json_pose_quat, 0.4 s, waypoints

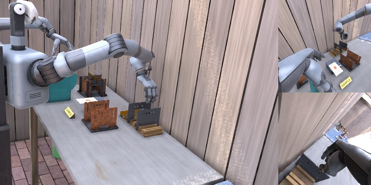R 583 -388 183, -3 -9 -100, -22 -97 9, 15, tips 17 31 123, 25 63 125, 6 62 124, -14 63 121. L 418 165 331, -21 -41 -89, -86 51 -4, 96, tips 17 13 122, 29 -106 123, 6 -107 125, -18 -107 121. Camera -645 -1295 751, 74 59 -33, 65 -75 10
{"right": {"position": [0.583, -0.388, 0.183], "rotation": [0.045, 0.993, -0.110, -0.011], "gripper": 0.015, "thumb": [0.017, 0.031, 0.123], "index": [0.025, 0.063, 0.125], "middle": [0.006, 0.062, 0.124], "ring": [-0.014, 0.063, 0.121]}, "left": {"position": [0.418, 0.165, 0.331], "rotation": [0.199, 0.475, -0.847, 0.133], "gripper": 0.096, "thumb": [0.017, 0.013, 0.122], "index": [0.029, -0.106, 0.123], "middle": [0.006, -0.107, 0.125], "ring": [-0.018, -0.107, 0.121]}}

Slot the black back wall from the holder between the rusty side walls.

{"right": {"position": [0.585, -0.389, 0.148], "rotation": [0.042, 0.993, -0.106, -0.008], "index": [0.025, 0.061, 0.125], "middle": [0.006, 0.061, 0.124]}}
